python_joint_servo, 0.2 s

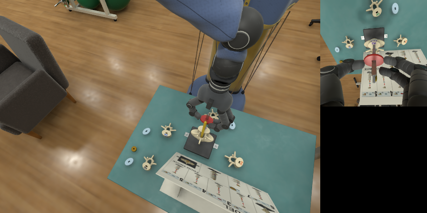R joints 106 4 -113 112 -68 -6 105, 648 144 253, 24 1 -97, -3 100 1, 40, tips 0 -33 159, 15 33 160, -15 25 159. Torso joints 752. Base. Camera 927 216 871, -34 -36 -87, -57 81 -11
arm.servo_j([1.858, 0.073, -1.967, 1.958, -1.180, -0.113, 1.828])
arm.gripper.move(0.040)
arm.move_thumb(0.000, -0.033, 0.159)
arm.move_index(0.015, 0.033, 0.160)
arm.move_middle(-0.015, 0.025, 0.159)
torso.move(0.752)
base.move(0.000, 0.000, 0.000)

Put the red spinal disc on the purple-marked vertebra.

arm.servo_j([1.861, 0.029, -2.018, 2.011, -1.182, -0.277, 1.921])
arm.gripper.move(0.024)
arm.move_thumb(0.000, -0.030, 0.158)
arm.move_index(0.015, 0.027, 0.158)
torso.move(0.753)
